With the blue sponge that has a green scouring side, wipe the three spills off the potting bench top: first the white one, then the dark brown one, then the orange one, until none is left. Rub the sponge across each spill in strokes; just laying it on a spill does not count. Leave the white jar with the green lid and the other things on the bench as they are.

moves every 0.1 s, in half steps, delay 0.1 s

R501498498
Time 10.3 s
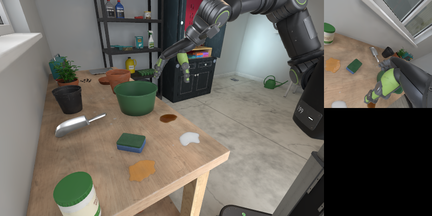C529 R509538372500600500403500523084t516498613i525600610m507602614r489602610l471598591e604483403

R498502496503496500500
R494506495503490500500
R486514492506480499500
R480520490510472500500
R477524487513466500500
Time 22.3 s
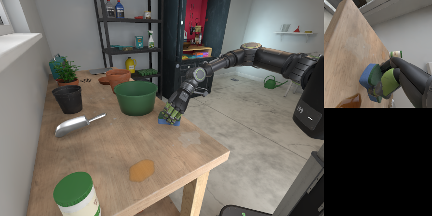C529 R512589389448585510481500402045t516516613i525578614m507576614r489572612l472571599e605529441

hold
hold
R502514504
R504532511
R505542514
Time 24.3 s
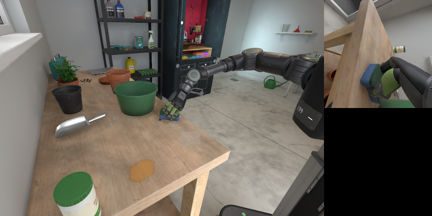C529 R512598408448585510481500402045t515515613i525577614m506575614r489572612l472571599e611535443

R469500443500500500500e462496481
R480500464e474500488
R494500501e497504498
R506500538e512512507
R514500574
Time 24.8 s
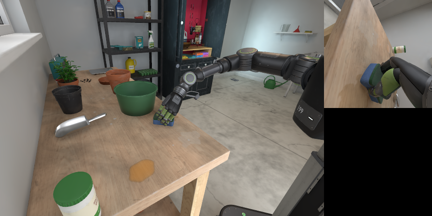C529 R506597402448585510481500402045t515515613i525578614m506575614r489572612l472571599e603536440

R518502598
R518500588
R514496564
R505478532
R499460502
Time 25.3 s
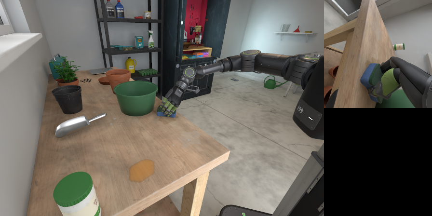C529 R510597419448585510481500402045t515516613i525578614m506575614r489572612l472571599e609537442

R487454462500498500500
R477464432500496500500
R470480408500494500500
R466492397502492501500
R465498395502492501500e449500468
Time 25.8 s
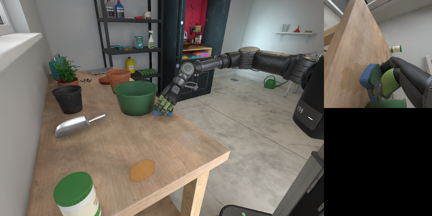C529 R504589405448585508484500401045t516516613i525578614m506575614r489572612l472571599e604534440

R465498392500492500500
R466498390500492500500
R467496393500492500500
R465496395499492502500
R465498395499494502500
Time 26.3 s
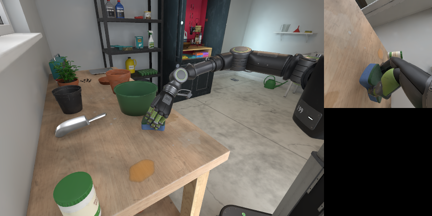C529 R494589377448585504492500400045t516516613i525578614m506575614r489572612l472571599e589533429

R467498393502494501500
R469498397502492501500
R473498414
R481500437499496502500
R490498467
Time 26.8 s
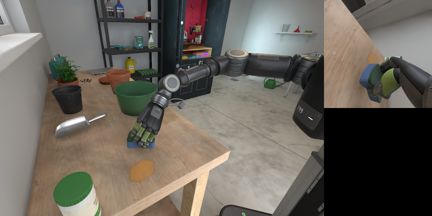C529 R486589352448585502497500400045t516516613i525578614m506575614r489572612l472571599e576534410

hold
hold
hold
hold
R501516493
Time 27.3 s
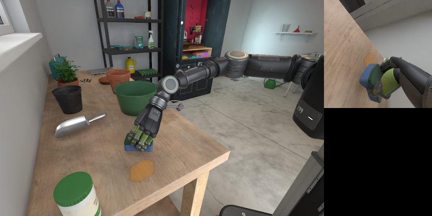C529 R485589350447585501498500400045t516516613i525578614m506575614r489572612l472571599e575534406

R503532487
R502540484
R501536483
R501524476
R503508464e494510478
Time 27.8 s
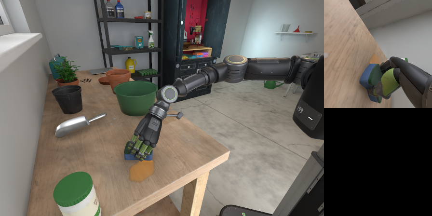C529 R484597346447585501498500400045t515515613i525578614m506575614r489572612l472571599e574538403

R504502440e491508463
R501502420e489510446
R500500406e490504429
R500500409e493504424
R502500428e497510439
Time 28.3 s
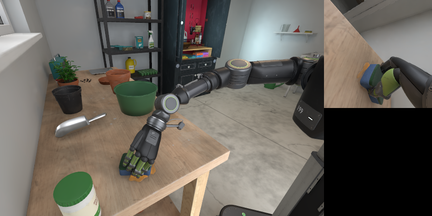C529 R484597327447585501498500400045t515515613i525577614m506575614r489572612l472571599e571540387

R503500454e501508460
R507500488
R514500518
R522500547
R528500568
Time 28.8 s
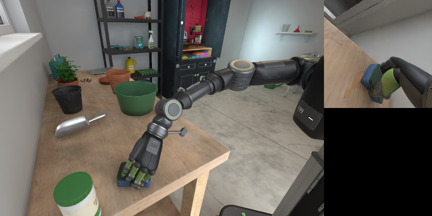C529 R486597323447585501498500400045t515515613i525578614m506575614r489572612l472571599e571540386

R534500577
R534500574
R526500558
R517502536
R510502500
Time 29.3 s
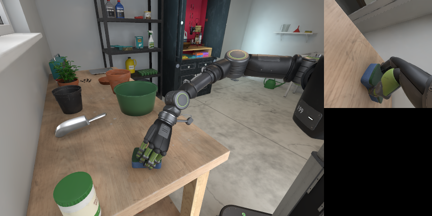C529 R493597340446584501498500400045t515515613i525578614m506575614r489572612l472571599e575534406

R503502464
R501500427
R501500404
R502500413
R502498436
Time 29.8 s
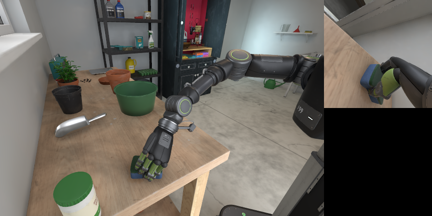C529 R493598325447585501498500400045t515515613i525577614m506575614r489572612l472571599e572533395

R501498466
R501500486
hold
hold
R501480498e501498508
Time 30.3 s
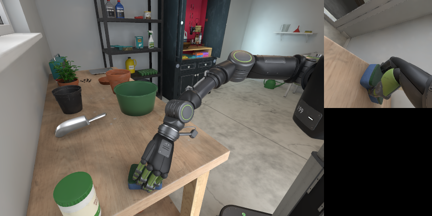C529 R493597320447585501498500400045t515515613i525577614m506575614r489572612l472571599e571533392

R499462504e500486510
R488452521500502500500e503480515
R480456542500506500500e506482522
R470470565499510502500e505496532
R463488580500510500500
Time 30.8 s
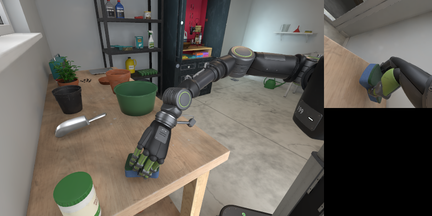C529 R489588328447585503494500400045t515515613i525577614m506575614r489572612l472571599e572530397

R458498589500512500500
R457498588500512500500
R458500586500512500500
R463502580502512501500
R471518564502510501500
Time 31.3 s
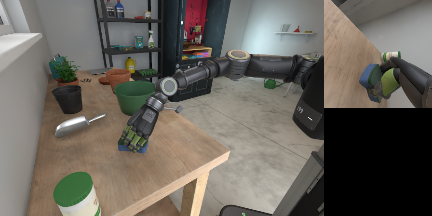C529 R479588350448585508485499401045t515515614i525577614m506575614r489572612l472571599e573533401

R481532541500506500500
R491540518
R498534506
R501518498
R502504497
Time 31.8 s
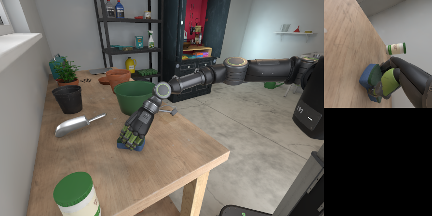C529 R475596358448585510481500402045t515515613i525577614m506575614r489572612l472571599e573540400

hold
hold
R501500498t501508500m500499500l501498500
Rt501502501i500505500m500505501r500506501l500505500
Rt501491501i500515498m500517501r500520501l499516497
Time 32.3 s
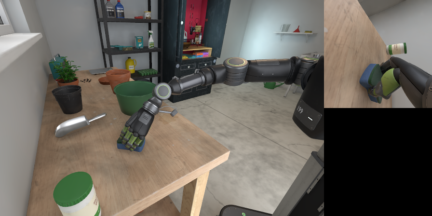C529 R475597358448585510481500402047t516514614i525578614m507577615r489573612l472572599e573540400

Rt501485500i500521496m500521500r500525499l499521494
Rt500486499i500519496m500521499r500524496l499521492
Rt500490498r500513497
Rt500496499i500505498m500506499
hold
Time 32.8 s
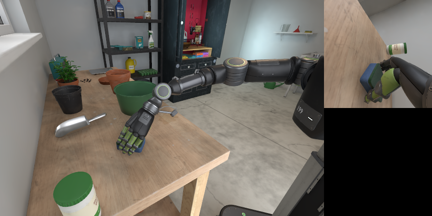C529 R475597358448585510481500402084t516498613i525600610m507602615r489602610l471596592e573540400

R503494500
R501478498
R501456498
R504434498
R509416495500500497500
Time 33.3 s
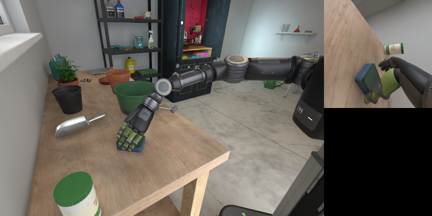C529 R476589358448585510481500402084t516497613i525600609m507602614r489601610l471597591e573535402

R524410486499500492500
R542416475498500486500
R558426464496500479500e515448517
R566434460496500476500e512460514
R557450466496500479500e511468509
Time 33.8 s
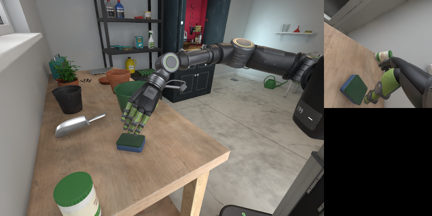C529 R485570352458590508481500402084t516497613i525600609m507602614r489601610l471597591e575523405

R542466475497500485500
R522484484499500492500
R508494493
hold
hold
